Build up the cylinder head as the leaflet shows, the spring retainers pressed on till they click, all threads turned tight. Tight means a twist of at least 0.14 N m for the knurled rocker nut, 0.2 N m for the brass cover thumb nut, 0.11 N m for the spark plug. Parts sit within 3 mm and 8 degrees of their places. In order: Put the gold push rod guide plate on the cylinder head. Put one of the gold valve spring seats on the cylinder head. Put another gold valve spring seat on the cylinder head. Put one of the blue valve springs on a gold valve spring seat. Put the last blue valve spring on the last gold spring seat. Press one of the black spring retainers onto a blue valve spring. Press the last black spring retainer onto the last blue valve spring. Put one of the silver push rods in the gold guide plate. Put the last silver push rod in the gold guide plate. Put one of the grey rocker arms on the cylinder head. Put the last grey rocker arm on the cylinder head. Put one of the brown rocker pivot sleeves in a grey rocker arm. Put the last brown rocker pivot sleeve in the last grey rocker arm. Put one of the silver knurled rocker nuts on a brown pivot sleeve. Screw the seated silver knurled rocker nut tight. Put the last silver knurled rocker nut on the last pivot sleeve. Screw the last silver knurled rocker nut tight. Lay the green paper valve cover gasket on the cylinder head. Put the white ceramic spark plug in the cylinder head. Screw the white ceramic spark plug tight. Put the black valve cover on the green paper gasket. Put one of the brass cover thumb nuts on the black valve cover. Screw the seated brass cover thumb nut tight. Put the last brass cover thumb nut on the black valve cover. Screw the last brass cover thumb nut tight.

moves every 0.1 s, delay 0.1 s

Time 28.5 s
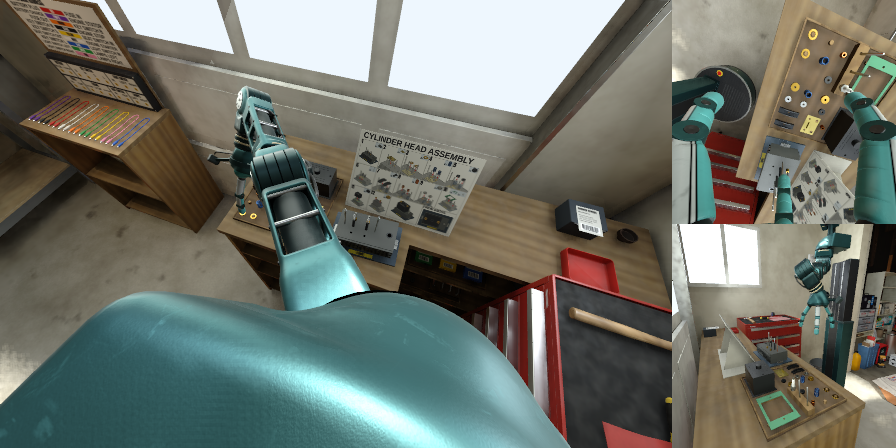C560 R447651368500600500550500586148t500416653i573542653m427542653e480586322 E530559

hold
R503503504502497501500t500506500i495497500m505497500
R507507511506492503500t500512500i490494500m510494500
R514513520511487504500i490494500m510494500
R519519527516483504500t500509500i491495500m509495500
R523522530519480502500t500506500i491495500m509495500
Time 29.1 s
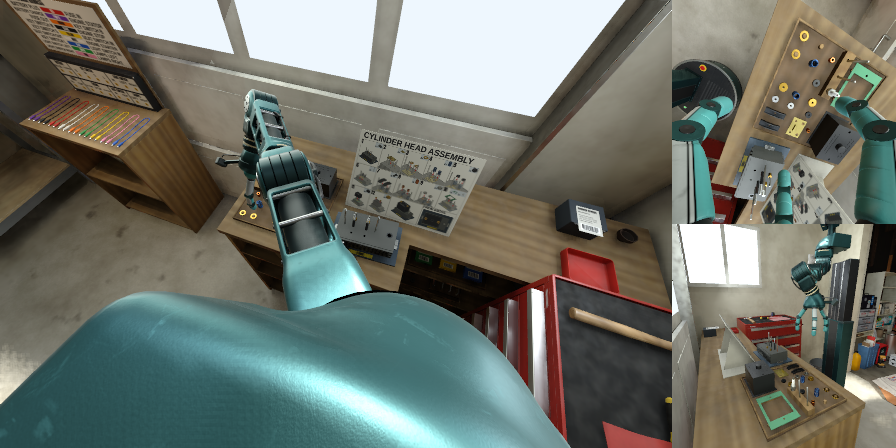C560 R451655374495599511538492592129t500427653i563536653m437536653e482588322 E530559

R525523531520478500500t500505500i491495500m509495500
R526522531520478498500t500505500i491495500m509495500
R527521530520478495500t500507500i491495500m509495500
R529519527519477491500t500508500i490495500m510495500
R532516524518476488500t500508500i490494500m510494500
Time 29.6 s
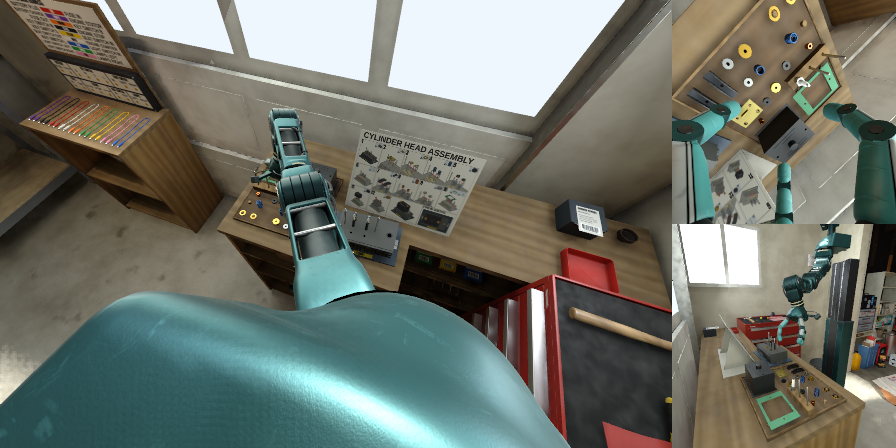C560 R465667391487590541500459591103t500437653i550529653m450529653e489599320 E530559

R534511519515475485500t500508500i490494500m510494500
R536507513511475482500t500508500i490494500m510494500
R538501506507475480500t500508500i495497500m505497500
R540496499503475479500t500508500i495497500m505497500
R540492491498476480500t500511500i497498500
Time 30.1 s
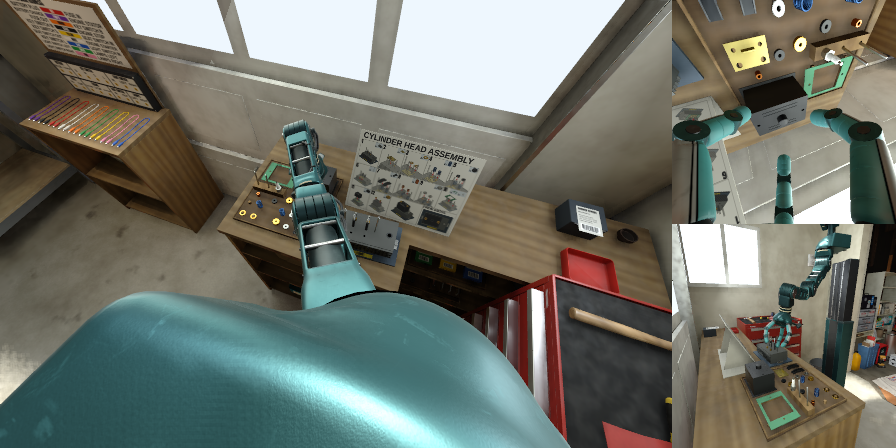C560 R484670398490584553447450569075t500449653i538522653m462522653e494609316 E530559

R541490485495477480500t500503500i494497499m506497499
R540490481493478482500t500514497i480488494m520488494
R540490478490479484500t500504500i499500500m501500500
R541491476489479486500t500511498i492495498m508495498
R541492474489479488500t500498501i510506502m490506502
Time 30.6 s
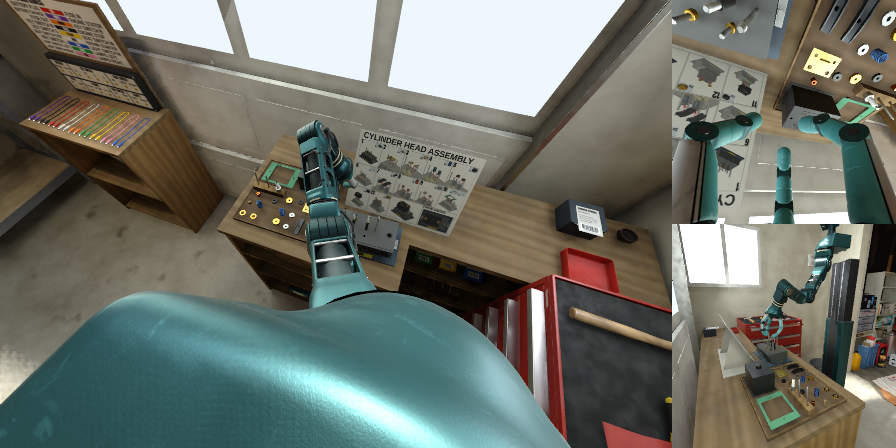C560 R505665389498592540412480543049t500462652i526515651m474515651e499619310 E530559

R542494471489480490500
R543495470488481491500
R543496469488481493500
R543497469489481494500
R543499469489481496500
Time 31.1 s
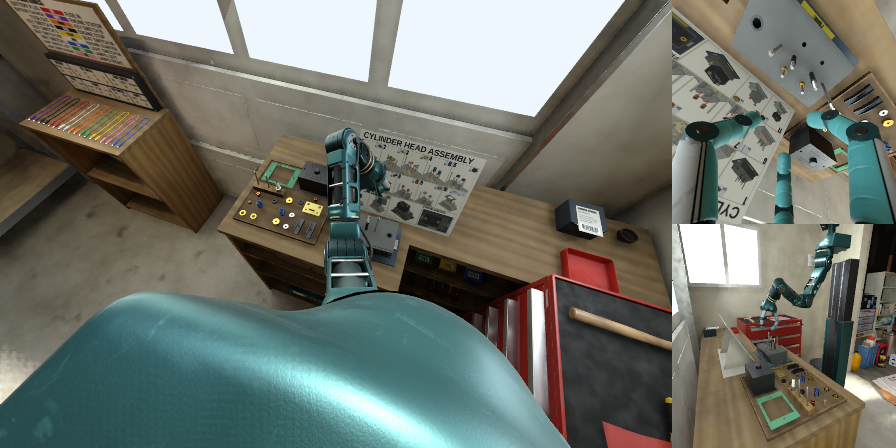C560 R528662373502598521401500510062t500460652i534520652m466520652e508628302 E530559

R544500469489481497500
R543500469489481499500
R541501470490480500500
R532502475493481500500
R521502483495484500500
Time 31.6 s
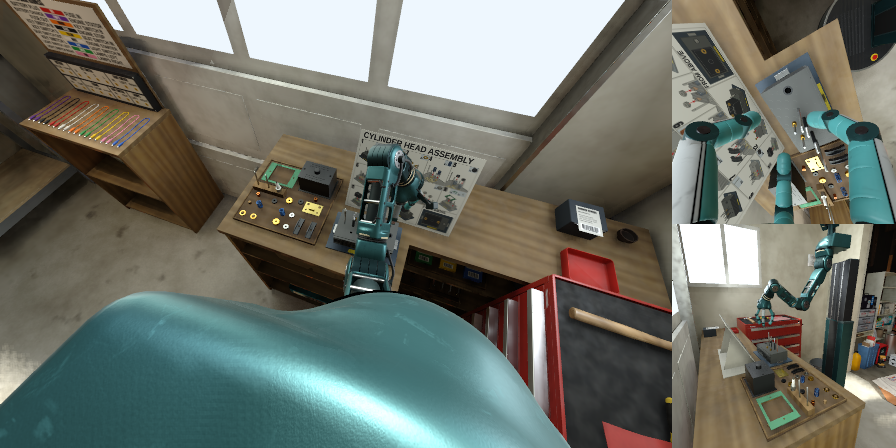C560 R550662357501600503403501475063t500460652i534520652m466520652e519634294 E530559

R511501491497490500500
R504500498499496500500
R500500500500499500500
hold
hold
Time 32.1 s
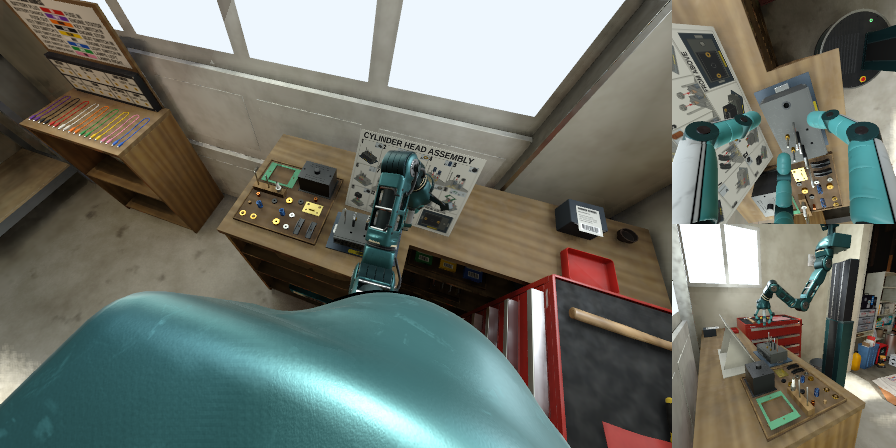C560 R554663353500600500407500463063t500460652i534520652m466520652e522635290 E530559

hold
B500500503
B500500512
B500500525
R499500501 B500500539
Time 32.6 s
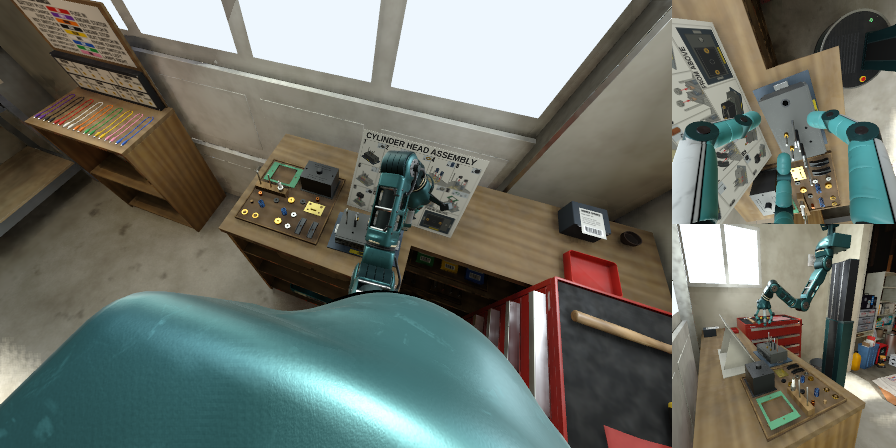C560 R554663353500600500407500463063t500460652i534520652m466520652e522636290 E530559

B500500550
B500500559
R499500500 B500500567
R499500500 B500500573
R499500500500499500500 B500500578
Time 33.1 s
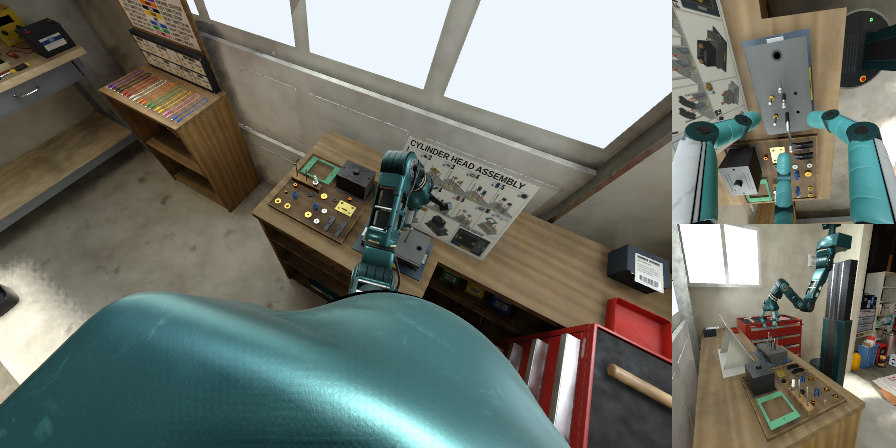C560 R554663353500600500407500463063t500460652i534520652m466520652e524635290 E530559

B500500580
B500500579
B500500577
B500500573
B500500567
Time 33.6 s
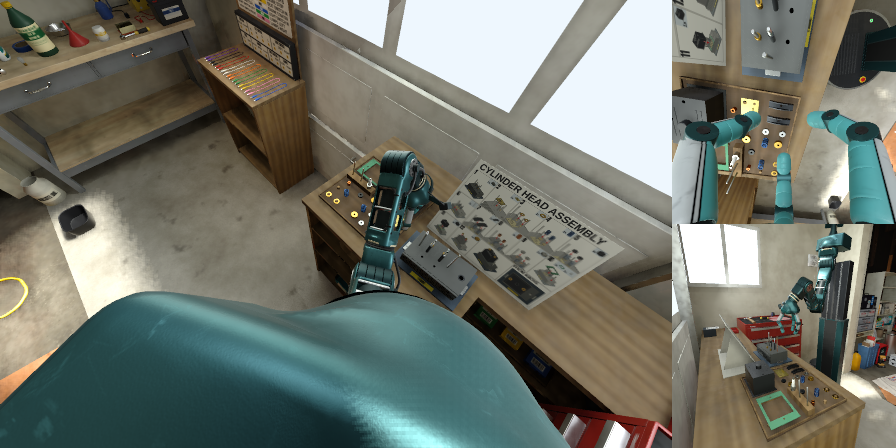C560 R554663353500600500408500462063t500460652i534520652m466520652e524635290 E530559

B500500559
B500500548
B500500537
R501500499 B500500525
R502500499 B501500513
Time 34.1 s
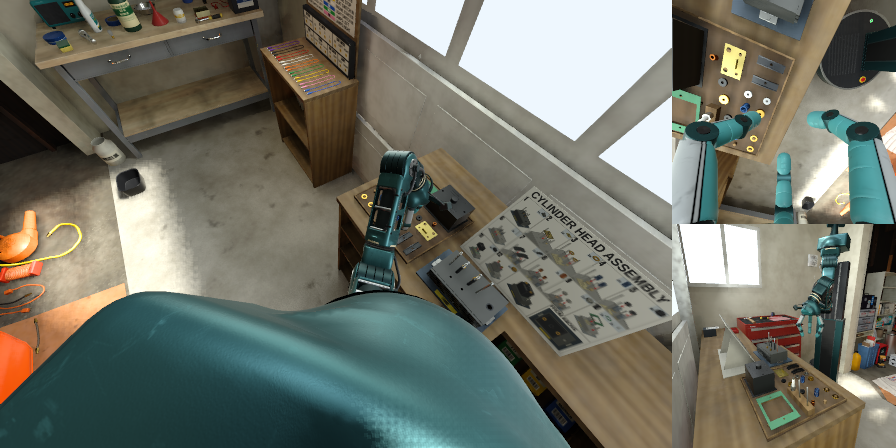C560 R554663353500600500408500462063t500460652i534520652m466520652e522636290 E530559

R502500499500501500500 B506500503
B520500499
B536500499
B547500499
R504504507 B551500499
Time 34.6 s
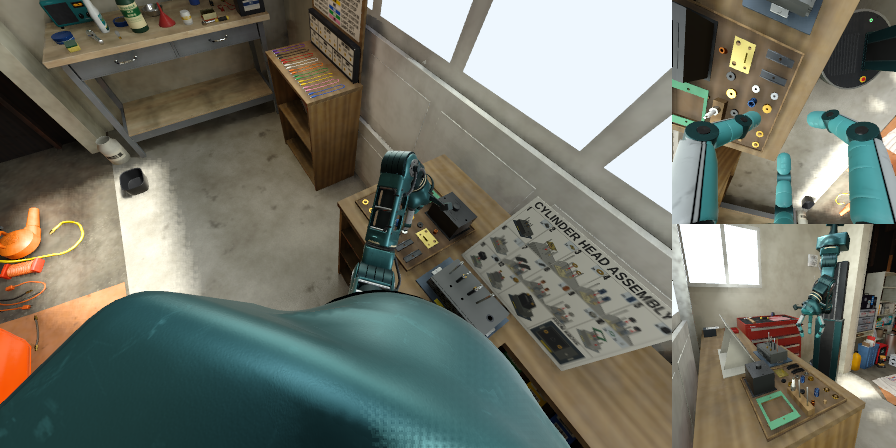C559 R555662354501600501407501463063t500460652i534520652m466520652e522636291 E530560

B547500499
B536500500
B519500500
B505500493
B499500477
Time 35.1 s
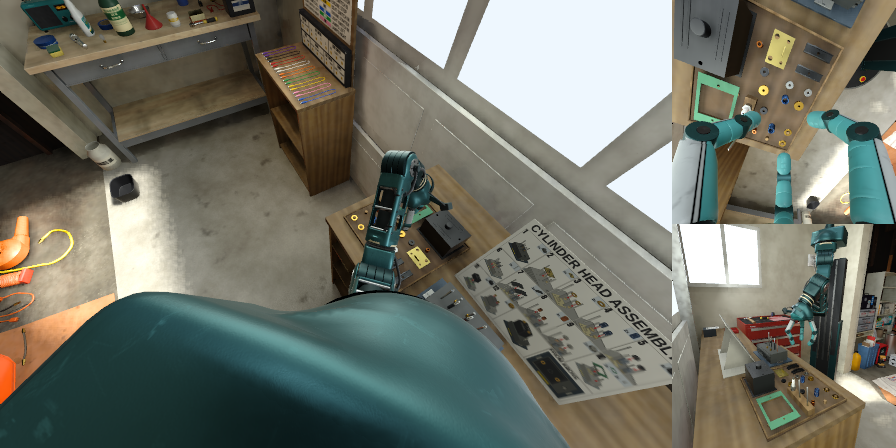C560 R554664352500600499407499463063t500460652i534520652m466520652e520635288 E530559

B499500459
R503501501 B500500448
B500500449
B500500461
B500500481
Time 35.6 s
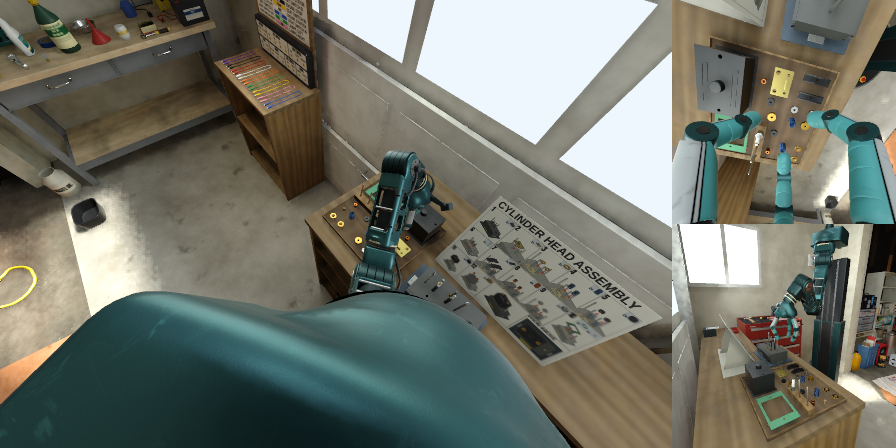C560 R554663353500600500407500463063t500460652i534520652m466520652e521635290 E530559

R496498498
hold
hold
hold
hold
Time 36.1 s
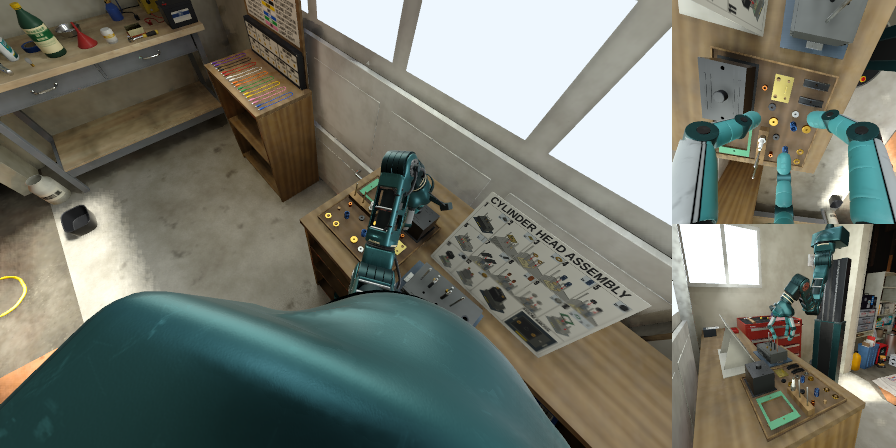C560 R554663353500600500407500463063t500460652i534520652m466520652e523635291 E530559

hold
hold
hold
hold
hold
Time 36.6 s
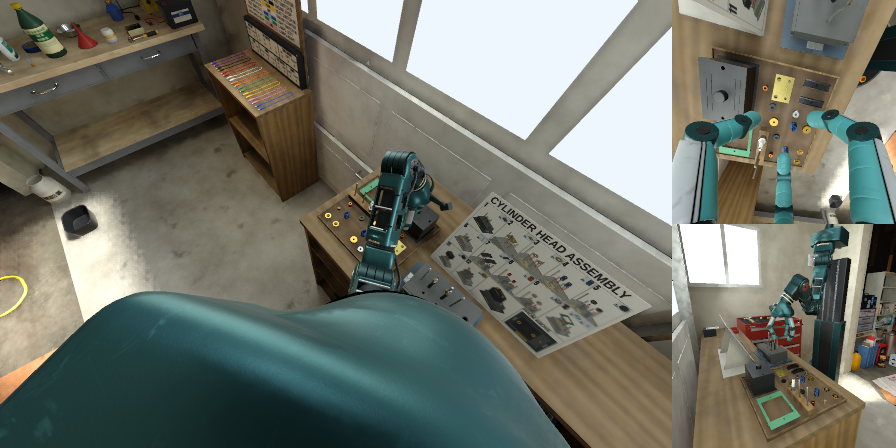C560 R554663353500600500407500463063t500460652i534520652m466520652e522635291 E530559

R502508492500499500500
R503517484
R503528480
R502536484
R500544497500501500500
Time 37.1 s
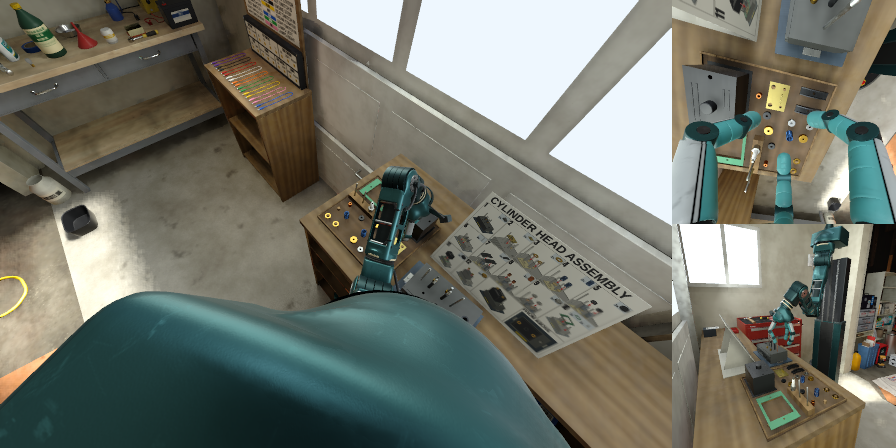C560 R555671347500600500408500462063t500460652i534520652m466520652e521639284 E530559

R498549511500502500500
R499550517
R500548515
R501538509
R500525503
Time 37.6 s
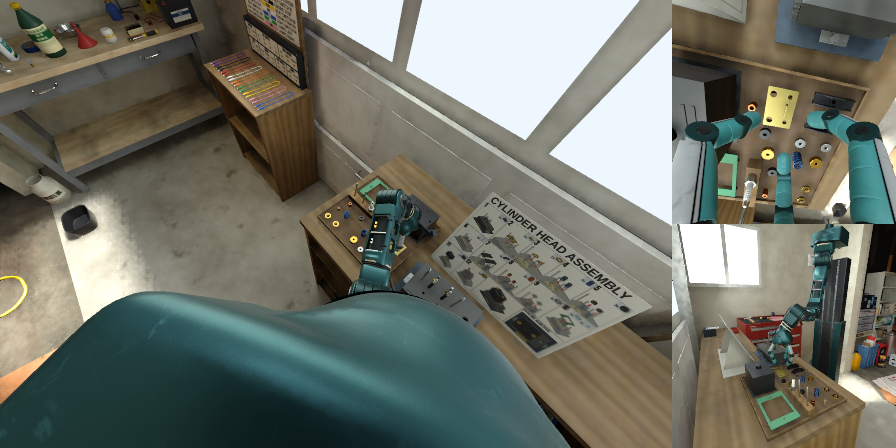C560 R555696352500600499407499464063t500460652i534520652m466520652e520640282 E530559

R500512500
hold
hold
hold
hold
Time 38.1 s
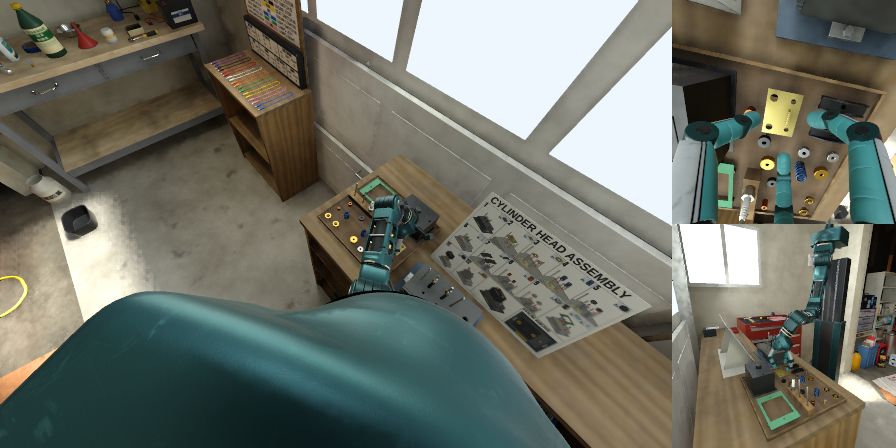C560 R555701352500600500407500464063t500460652i534520652m466520652e520640283 E530559

R500511500
R500521501
R500524501
R500521501
R500513500
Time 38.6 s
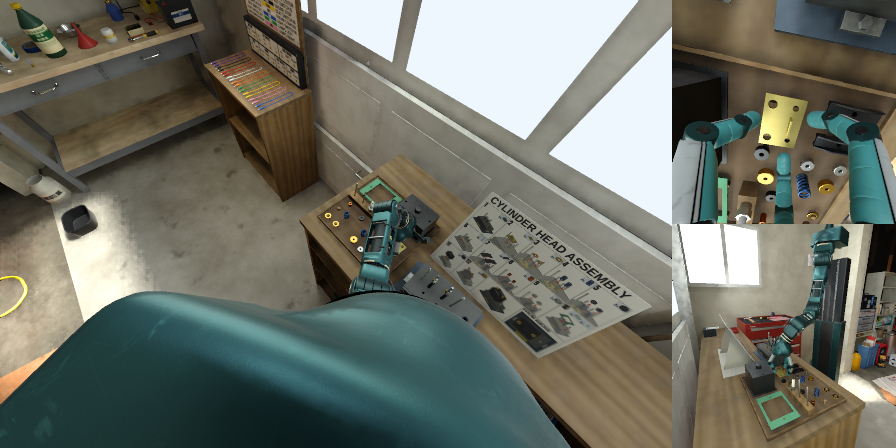C560 R555709353500600499407500464063t500460652i534520652m466520652e521639284 E530559

hold
R500500500
hold
hold
Rt500505500i496498500m504498500
hold
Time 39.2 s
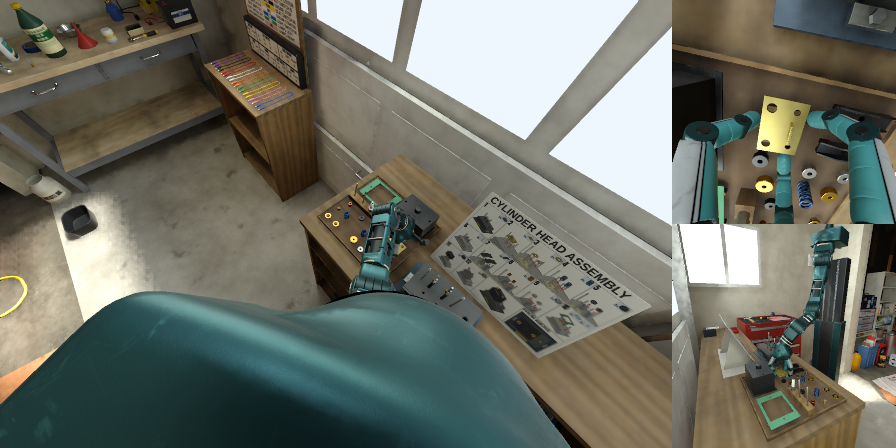C560 R555711353500600500407500464063t500460652i534520652m466520652e521639285 E530559

Rt500505500
Rt500499500i501500500m504498500
Rt500504499i496498499
Rt500507498i492495498m507496498
Rt500509498i491494498
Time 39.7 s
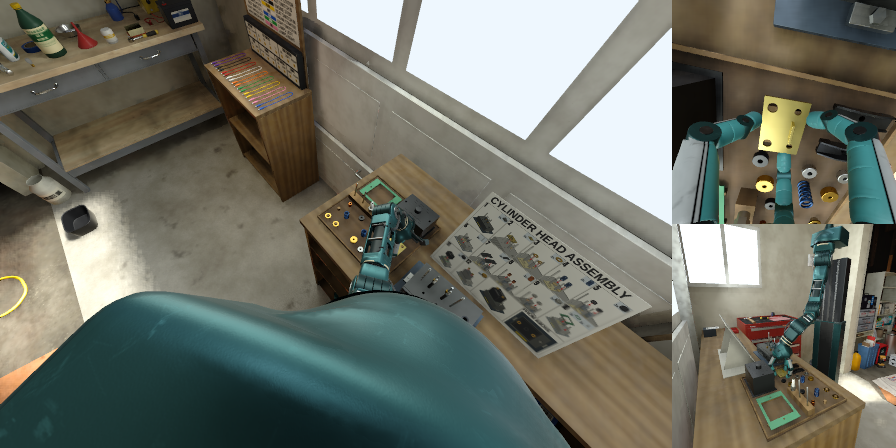C560 R555711353500600500407500464058t500462653i533519652m469518652e521639284 E530559

Rm507496498
R500493500t500508498i492495498
R500479500i492495498
R501463496500499500500i492495498
R503450491500498500500
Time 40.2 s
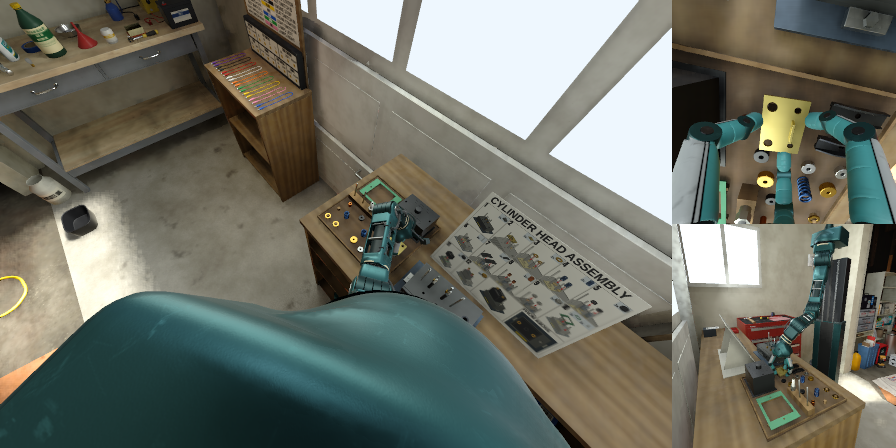C560 R555708352500600500407500464054t500464652i532518652m471517652e520640283 E530559

R507446480500497500500
R512449468500496501500
R514456457499497501500
R515460452i492494498m505497499
R516467448i493494498
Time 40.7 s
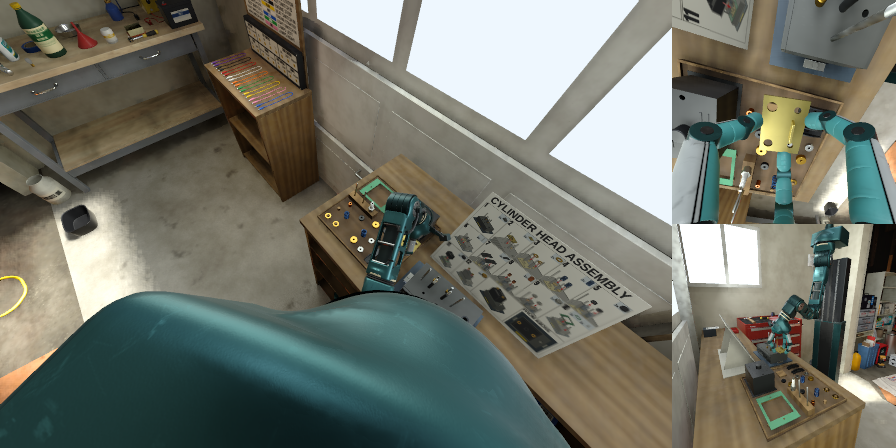C560 R559682340500600501409500459054t500464652i531518652m471517652e521644274 E530559

R519474445499502500500i493494498
R523483444i493494498
R526492445i493494498
R525499453i493493498
R519502465499499500500i493493498
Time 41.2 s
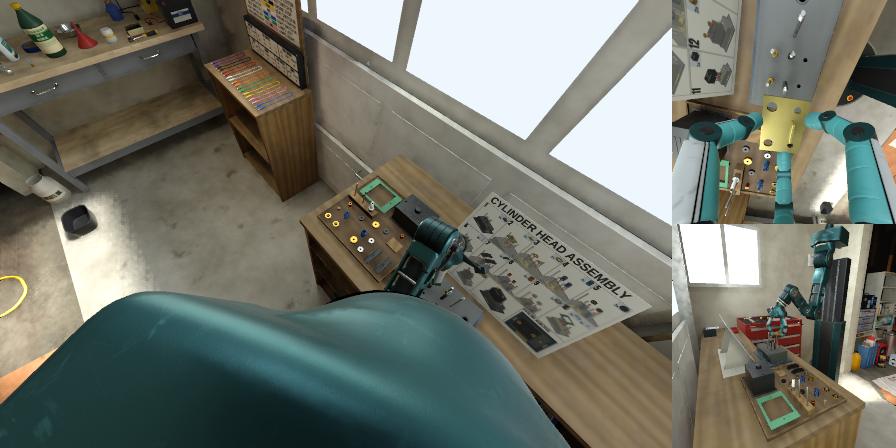C560 R570670312500600501408500460054t500464652i531518652m471517652e521648260 E530559

R512502480i493493498
R505502492i493493498
Ri493493498
R500500500i493493497
Ri493493497
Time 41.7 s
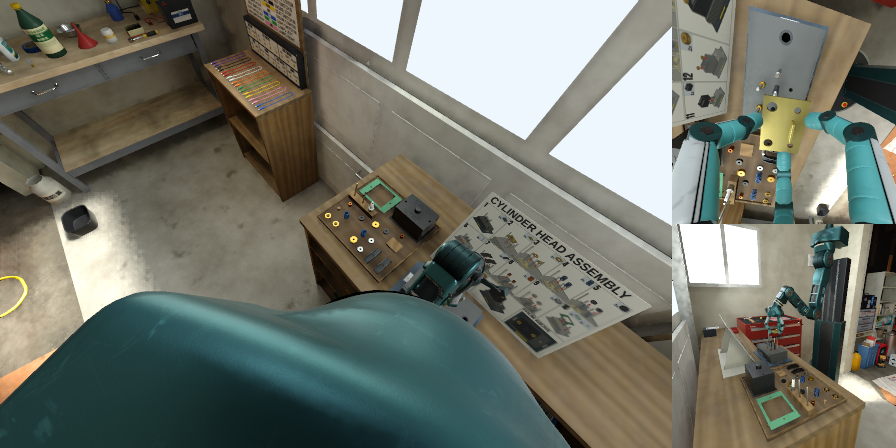C560 R575671302500600500409500459054t500464652i531518652m471517652e520648255 E530559

Ri493493497m504497498
Ri494493498m504497498
Ri494493498m504497498
Ri494493498m504497499
R500503501i494492498m504497499
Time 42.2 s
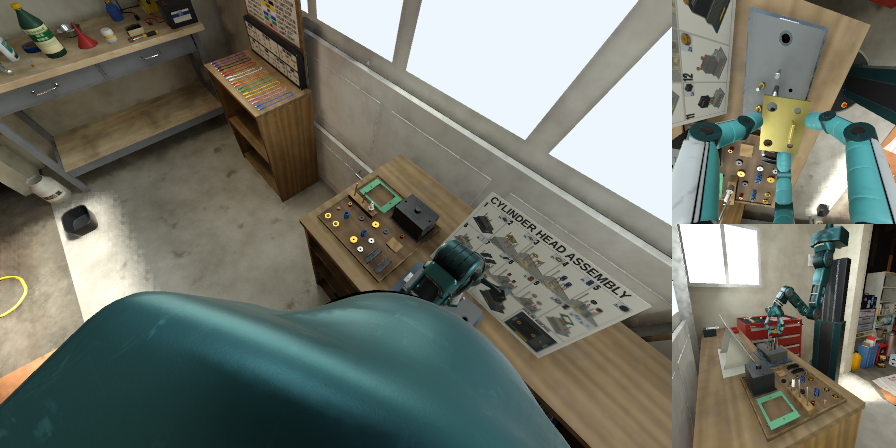C560 R575671302500600500409500459054t500464652i531518652m471517652e520648255 E530559

R500508501500502500500i494492498m504497499
R500513501500503500500i494492498m504497499
R500514501500503500500i494492498m504497499
R499514501500502500500i494492498m504497499
R499514501501502500500i494492498m504497499
